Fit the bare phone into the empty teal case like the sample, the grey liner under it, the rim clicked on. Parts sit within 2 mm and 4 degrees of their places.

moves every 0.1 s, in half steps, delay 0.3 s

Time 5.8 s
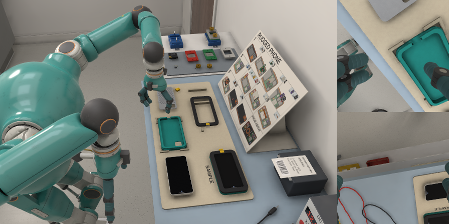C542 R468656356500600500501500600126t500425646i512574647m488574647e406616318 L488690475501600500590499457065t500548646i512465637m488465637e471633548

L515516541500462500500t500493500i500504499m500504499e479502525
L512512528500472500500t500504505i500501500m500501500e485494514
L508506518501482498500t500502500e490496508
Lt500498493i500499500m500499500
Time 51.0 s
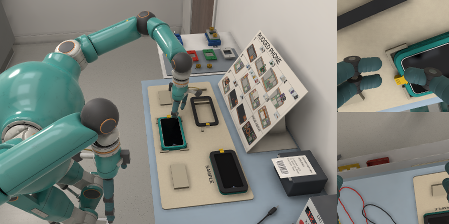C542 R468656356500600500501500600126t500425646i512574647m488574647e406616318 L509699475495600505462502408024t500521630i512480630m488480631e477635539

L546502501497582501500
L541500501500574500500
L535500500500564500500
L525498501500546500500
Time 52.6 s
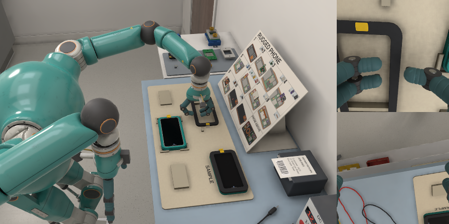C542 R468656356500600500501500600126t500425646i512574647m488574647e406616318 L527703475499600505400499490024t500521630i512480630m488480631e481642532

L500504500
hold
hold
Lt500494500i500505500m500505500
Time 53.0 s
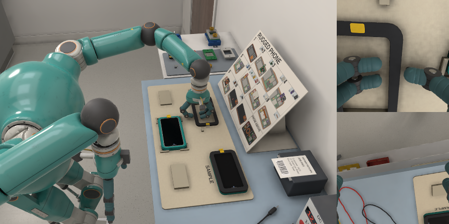C542 R468656356500600500501500600126t500425646i512574647m488574647e406616318 L526706475499600505400499490024t500521630i512480630m488480631e481644532

hold
Lm500505500
Lt500497500i500505500m500505500
Lt500498500m500505500
Lt500497500i500505500m500505500
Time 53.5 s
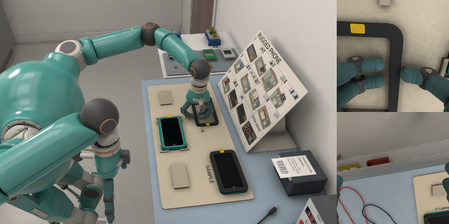C542 R468656356500600500501500600126t500425646i512574647m488574647e406616318 L526706475499600504400499490016t500516630i512484630m488484631e481644532

Lt500497500i500505500m500505500
Lt500501500m500500499
Lt500499499i500500499m500501499
Lt500497497i500501498m500502498
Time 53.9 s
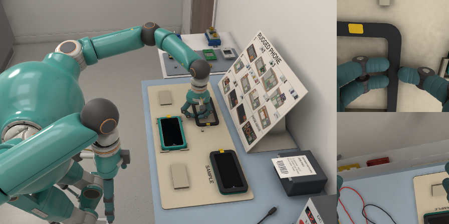C542 R468656356500600500501500600126t500425646i512574647m488574647e406616318 L526706475499600504400499490009t500514630i512488630m488488631e481644532

L500498500t500497498i500501499
L500492500m500503499
L500484500t500497499i500502500
L497476501
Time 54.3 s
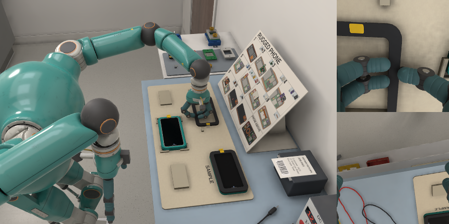C542 R468656356500600500501500600126t500425646i512574647m488574647e406616318 L526706475499600505400499490008t500514629i512489630m488489630e481644532

L492470498500492500500i500502499
L488468493500478500500e496474500
L486474492500456500500
L490484494500430500500
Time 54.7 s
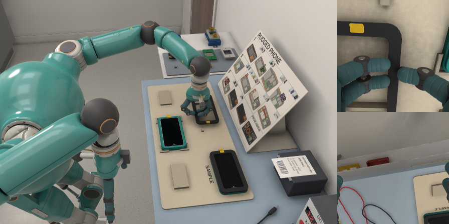C542 R468656356500600500501500600126t500425646i512574647m488574647e406616318 L526702475499600504401499490007t500514629i512489631m488489630e481642532

L491492495498416499500
L491498495498412499500
L490500494500410500500
L488500493499410502500
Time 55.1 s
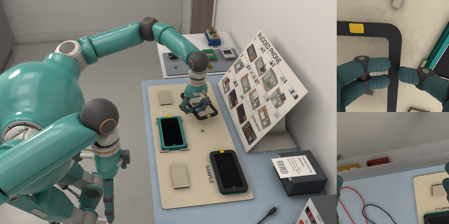C542 R468656356500600500501500600126t500425646i512574647m488574647e406616318 L523697473498600504412500452007t500514630i512489630m488489630e481638532

L488500493499412502500e497490505
L489500496500410500500e496486507
Re499496502 L487500495500410500500e493486508
L485502494500410500500e495486504
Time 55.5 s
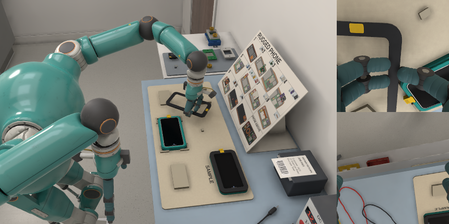C542 R468656356500600500501500600126t500425646i512574647m488574647e406616318 L521697472496600501460499408007t500514630i512489630m488489630e480637532

L488500493501410498500
L486496492501410498500
L486500492501410498500
L486498492501410498500
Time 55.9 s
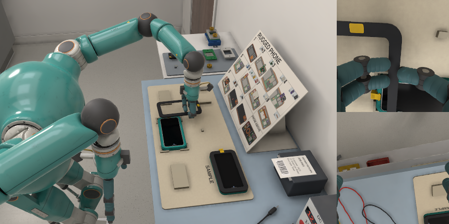C542 R468656356500600500501500600126t500425646i512574647m488574647e406615318 L518697471496600499526500403007t500514630i512489630m488489630e479634534

L486500492501410498500
L485500494502410501500e494480499
L485500494502416501500
L488498493501424498500
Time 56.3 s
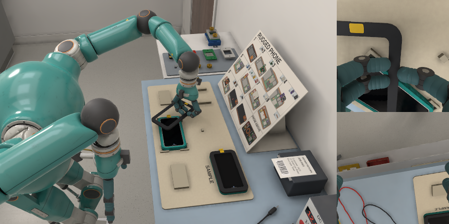C542 R468656356500600500501500600126t500425646i512574647m488574647e406615318 L515697469499600498580500441007t500514630i512489630m488489630e478632534

L491500495501440498500
L495500497500458500500
L497500498500476500500
hold
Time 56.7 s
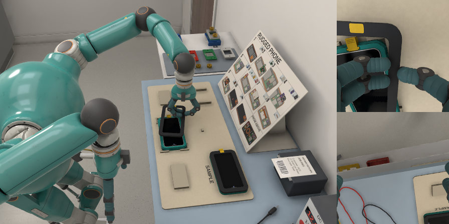C542 R468656356500600500501500600126t500425646i512574647m488574647e406615318 L512697467500600499600500496007t500514630i512489630m488489630e477628534

L498500499500498500500
hold
hold
L497510489499500502500
